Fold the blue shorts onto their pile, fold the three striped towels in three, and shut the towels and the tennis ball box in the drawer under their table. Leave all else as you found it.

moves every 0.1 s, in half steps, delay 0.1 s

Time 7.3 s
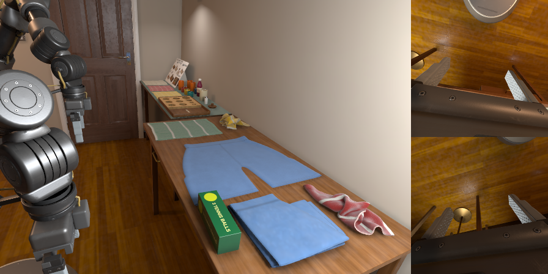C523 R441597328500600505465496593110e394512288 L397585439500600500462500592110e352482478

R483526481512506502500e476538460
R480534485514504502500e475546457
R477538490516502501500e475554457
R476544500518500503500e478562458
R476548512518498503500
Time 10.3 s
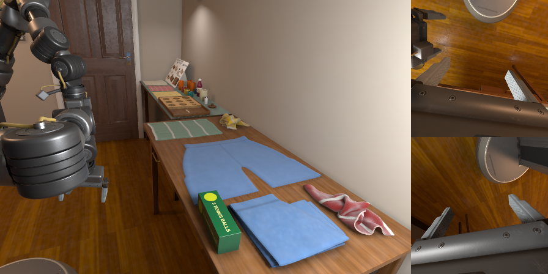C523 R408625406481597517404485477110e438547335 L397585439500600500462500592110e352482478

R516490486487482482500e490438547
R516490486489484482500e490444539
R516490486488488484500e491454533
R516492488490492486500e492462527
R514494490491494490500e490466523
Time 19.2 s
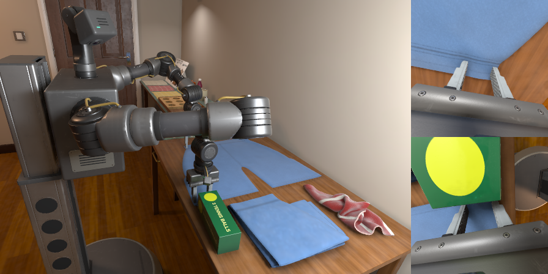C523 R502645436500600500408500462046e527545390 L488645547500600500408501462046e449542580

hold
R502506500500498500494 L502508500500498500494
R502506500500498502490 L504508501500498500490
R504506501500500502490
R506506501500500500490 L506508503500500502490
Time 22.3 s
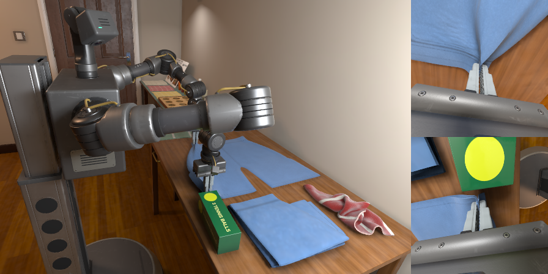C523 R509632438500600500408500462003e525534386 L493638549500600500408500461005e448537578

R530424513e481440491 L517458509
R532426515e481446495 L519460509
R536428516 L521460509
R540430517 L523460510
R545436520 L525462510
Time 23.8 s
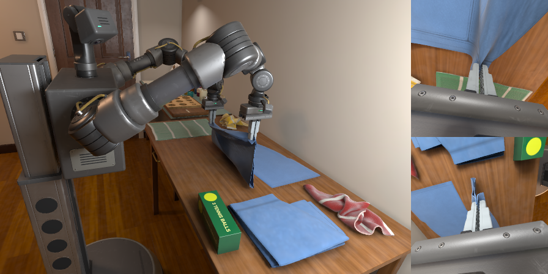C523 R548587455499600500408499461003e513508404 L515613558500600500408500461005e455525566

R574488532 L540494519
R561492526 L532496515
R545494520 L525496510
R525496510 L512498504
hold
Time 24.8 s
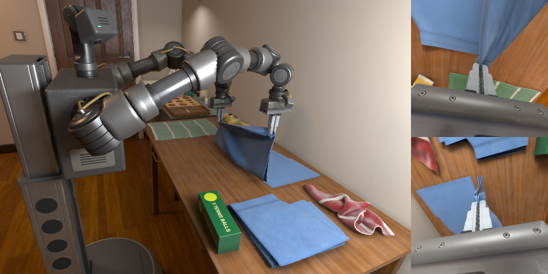C523 R566584463500600500408500461003e510517429 L525611562500600500408500461005e463528556

hold
hold
hold
R498498498
hold
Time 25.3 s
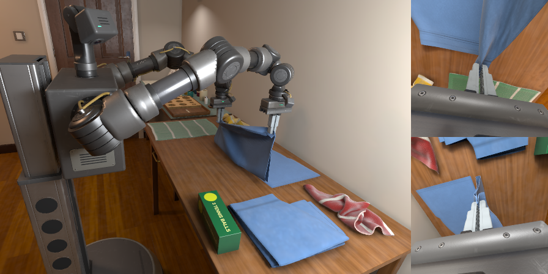C523 R566584463500600500408500461003e510516429 L525611562500600500408500461005e463528556

hold
hold
R500500500
hold
hold
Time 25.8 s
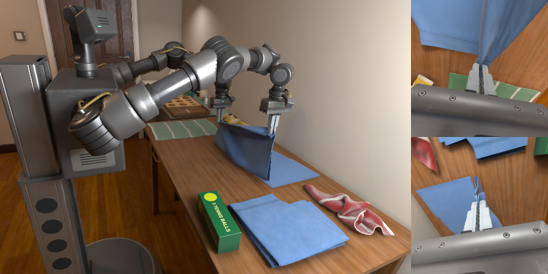C523 R566584462500600500408500461003e510516429 L525611562500600500408500461005e463528556

hold
hold
hold
hold
hold
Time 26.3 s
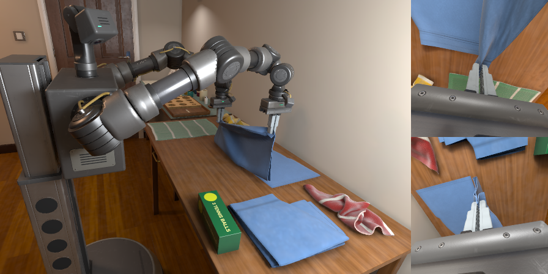C523 R566584463500600500408500461003e510516429 L525611562500600500408500461005e463528556

hold
hold
hold
hold
hold
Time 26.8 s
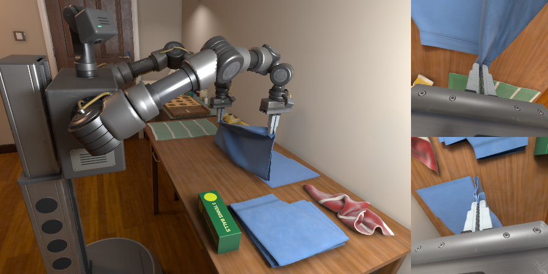C523 R566584463500600500408500461003e510516429 L525611562500600500408500461005e463528556

hold
hold
hold
hold
hold
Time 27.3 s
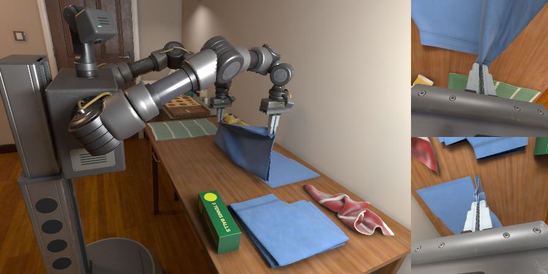C523 R566584463500600500408500461003e510516429 L525611562500600500408500461005e463528556

R498500498 L498500500
R496500497 L496500499 B502500500
R494498497 L494498497 B503500500
R494498497 L492498497 B504500500
R491500494 L490500498 B504500500
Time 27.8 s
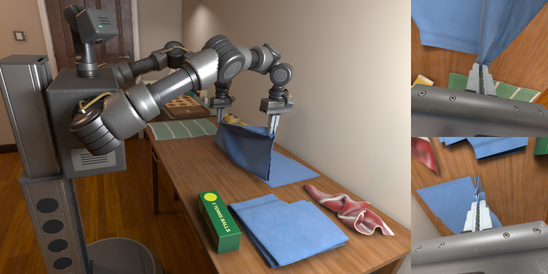C523 R566584462500600500408500461003e511516428 L525611562500600500408500461005e463528557

R489500494 L488500498 B505500500
R487498494 L487500494 B507500500
R485498493 L485498493 B508500500
R485500493 L485500493 B508500500
R483500491 L483500493 B509500500
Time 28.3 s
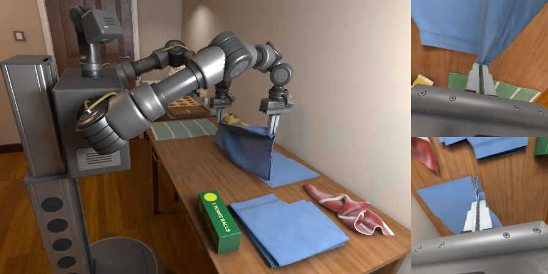C523 R566584462500600500408500462003e516513423 L525611562500600500408500461005e463526563

R479498491 L481498493 B510500500
R479498491 L477498492 B511500500
R479500491 L477500490 B511500501
R477500490 L477500490 B512500501
R476498488 L475500490 B513500500
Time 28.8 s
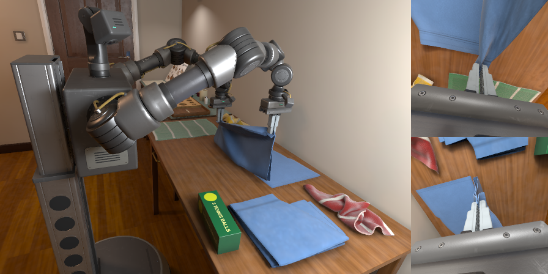C523 R566584463500600500408500461003e522510417 L524611562500600500408500461005e465524570

R474498488e497484469 L473498490 B513500500
R474500488 L474498488 B514500500
R470500487 L472498487 B514500500
R470498487 L469500489 B515500500
R472500487 L469500489 B515500501
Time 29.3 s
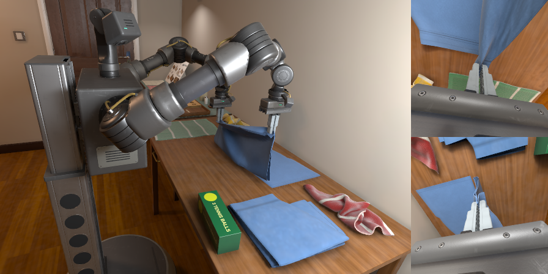C523 R566584463500600500408500461003e529507412 L524611562500600500408500461005e467523578

R470498487 L470500487 B516500501
R468498485 L468500487 B517500500
R468498487 L468500487 B517500500
R470500485 L468498487 B516500500
R468500485 L468500487 B516500500
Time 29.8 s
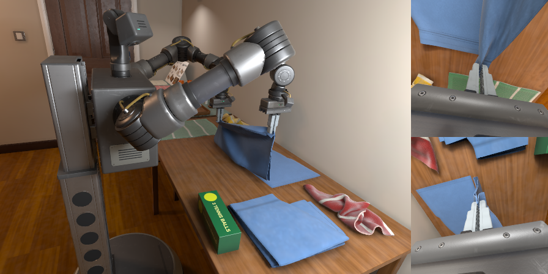C523 R566584463500600500408500461003e536506408 L524611562500600500408500461005e470522584

R466498484 L466500486 B517500500
R468500487 L468500487e485490508 B517500501
R468500487 L468498487 B517500501
R468500487 L468498487 B517500500
R468498485 L468500485 B517500500
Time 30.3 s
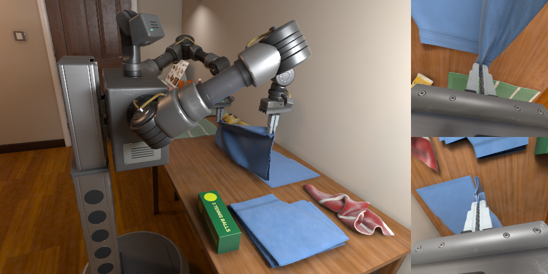C523 R566584463500600500408500461003e545505405 L524611563500600500408500461005e473520591

R468498485 L468500485 B517500500
R468500485 L468500487 B517500500
R470500487 L468500487 B516500500
R470498487 L470500487 B515500501
R470498487 L469498489 B515500501
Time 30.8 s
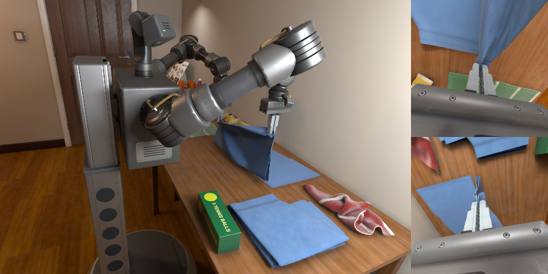C523 R566584463500600500408500461003e553505403 L524611562500600500408500461005e478520597

R470498487e492492485 L469498489 B515500500
R474500488 L474500488 B514500500
R476500488 L476500488 B513500500
R476498488 L475498490 B513500500
R476498488 L473498490 B513500500
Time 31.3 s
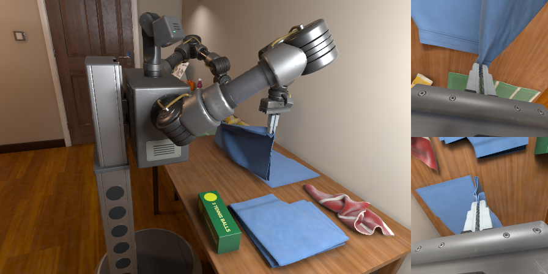C523 R566584463500600500408500461003e559504402 L524611563500600500408500461005e482520602

R477500490 L475500490 B512500500
R479500491 L479500491 B511500501
R479500491 L481500493 B510500501
R481498491 L481500493 B509500500
R483498493 L483500493 B509500500
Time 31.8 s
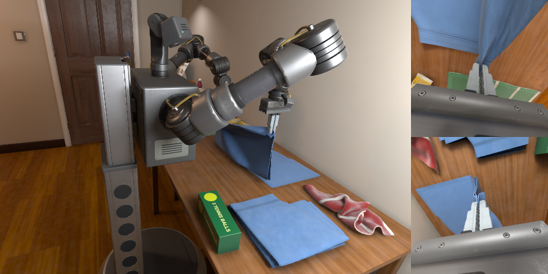C523 R566584463500600500408500461003e565503402 L524611563500600500408500461005e486519606

R485498493 L485498493 B508500500
R487500494 L487498494e496490499 B507500500
R489500494 L488500496 B506500500
R489500494 L488500496 B505500500
R490500496 L490500496 B504500500
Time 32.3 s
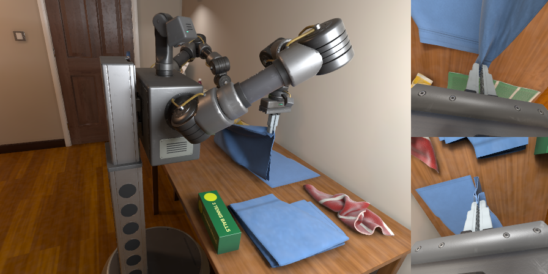C523 R566584463500600500408500461003e568503402 L524611563500600500408500461005e489518608

R494498497 L494498497 B503500500
R496498497 L496498499
L496500499 B501500500
hold
hold
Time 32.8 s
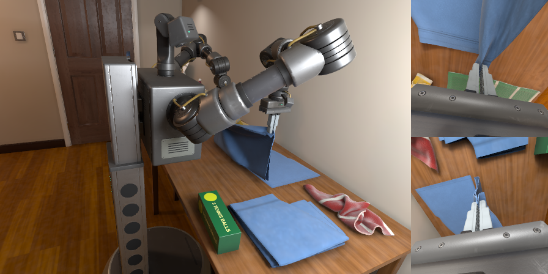C523 R566584463500600500408500461003e569503402 L524611563500600500408500461005e490518609

hold
hold
hold
hold
hold
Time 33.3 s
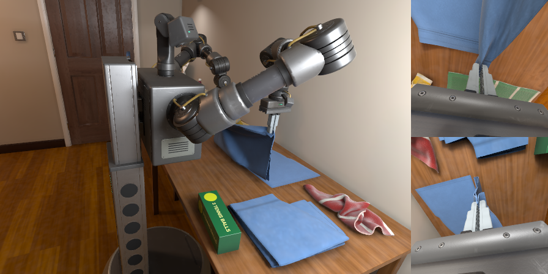C523 R566584463500600500408500461003e569503402 L524611563500600500408500461005e490518609

hold
hold
hold
hold
R515500507e495492505 L510500504500500502500
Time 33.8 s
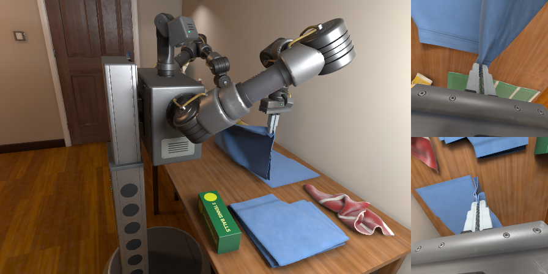C523 R566584463500600500408500461003e569503402 L524611563500600500408500461005e490518609

R532502513e492486513 L521500506497500504500
R552506519e494488521 L531502511497500506500
R563510522e495490528 L536504514497502508500
R567512525e501498533 L540506515496502510500
R565514525500502498500e509508534 L539508512496500510500
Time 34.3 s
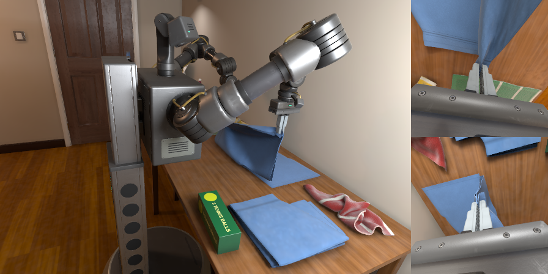C523 R579586468499600500408499461003e569501408 L532612565494600497408493461005e494520607

R565520527e514516537 L536510514496500510500
R565526527e516520539 L536514516496500512500
R561530526e520528538 L534518516496500513500
R557534525e522536538 L532518515494500513500
R555538525 L530520513494500513500
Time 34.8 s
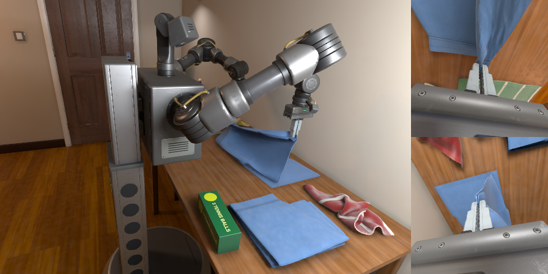C523 R596593475499600500408499461003e574507419 L541616569482598493410481462005e503524602

R553540525 L528522513494500513500
R553544523 L528524513494500513500
R549548520 L528524513493500515500
R545552520 L524526512493500515500
R543554519 L523528510493502515500
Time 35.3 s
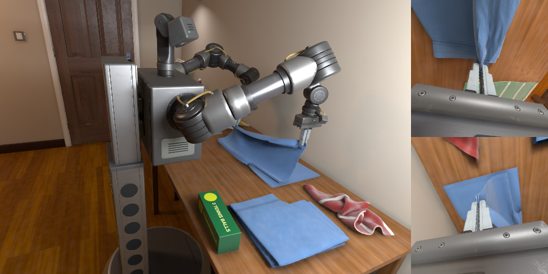C523 R610605481499600500408499461003e578518429 L549622572469594486413467463005e514530594

R541556519 L523532510496502513500
R538558516 L521532509496500512500
R534560514e514556527 L519534509496500512500
R530562513 L515534508496500512500
R526566512 L513534506497500508500
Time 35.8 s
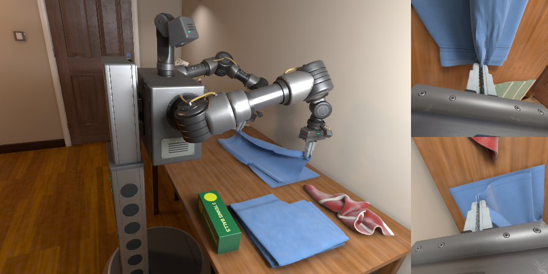C523 R620621485499600500408500461003e582532439 L555631574458589482418455465005e526540581

R523568510 L511532506497500506500
R517568507e507560521 L507532505499500506500
R515566507e508568515 L504532503499500504500
R512556504 L502526500
R506540503 L500518502500500502500
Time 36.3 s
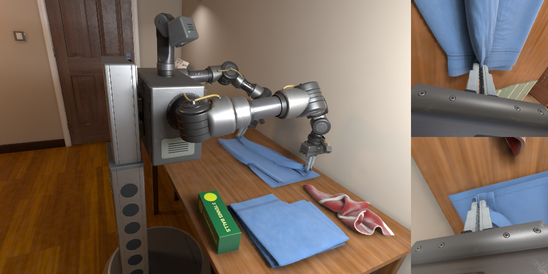C523 R624639487499600500408500462003e584548445 L557640575455587481420451466005e530549574

R502518502
R500506500 L498502500
hold
R500502498
hold
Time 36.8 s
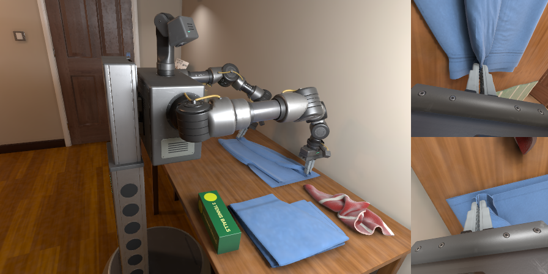C523 R625642487500600500408500461003e584550445 L557641575454587481420451466005e531551573

R498498498 L500498500
R493480495 L498490500
R487456492 L496478499500502498500
R478432488 L490466496501500496500
R466416482 L485458493503500494500
R460412481 L481456493503500494500
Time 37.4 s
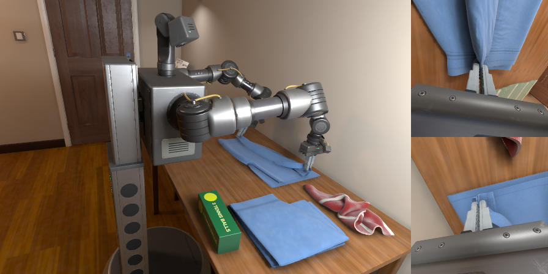C523 R622633486500600500408500462003e584543440 L556637575456588481419452466005e529546576

R459414479 L479456491503500494500
R455420478e489434458 L479460491503500494500
R451422476e480422460 L475460490503500494500
R447424475e478428458 L470458487503500494500
R442426472e479438456 L466458486503500492500
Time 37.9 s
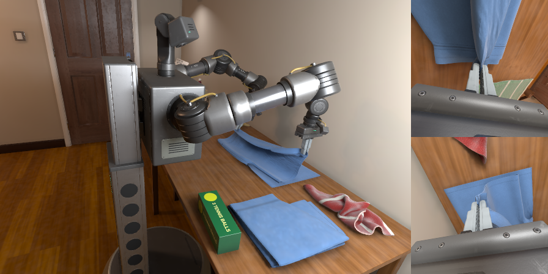C523 R609609480501600500408501461003e581522425 L550624572462591484416458464005e518532590

R438430472e473434457 L464460484503500492500
R432436469e471436455 L460464481503500492500
R428446468e475452453 L458470483503500492500
R424454467e479464452 L458474483503500492500
R423462465e473460455 L462478484501500494500
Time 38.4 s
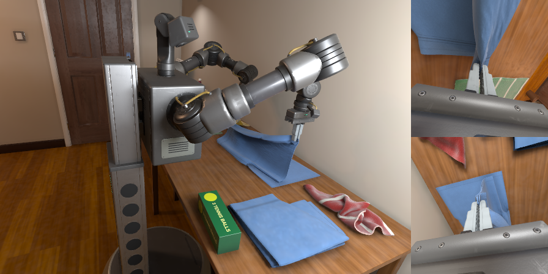C523 R594594473501600500408501461003e575509416 L541616569468594487414466463005e508526598

R419468462e467454456 L464482484501500494500
R413472462e469462454 L464486484503500492500
R415478462e476474458 L466488484503500492500
R429486466 L472492487503500494500
R447492475 L479498491
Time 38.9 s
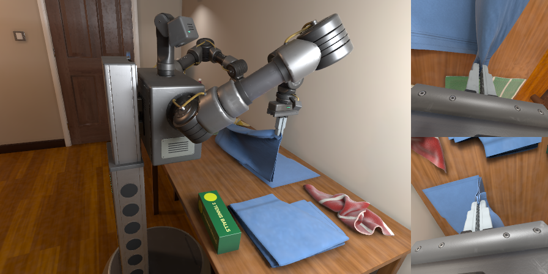C523 R570586463501600500408501461003e567499402 L530611564475596489411473463005e498522605

R472498487
L498500500500500500500
hold
hold
hold
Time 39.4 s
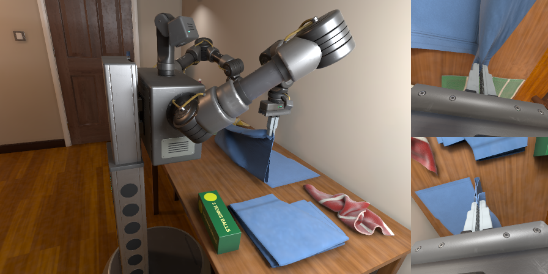C523 R565585461500600500408500461003e566499400 L528611563476596490411474462005e498522605

hold
hold
hold
hold
hold
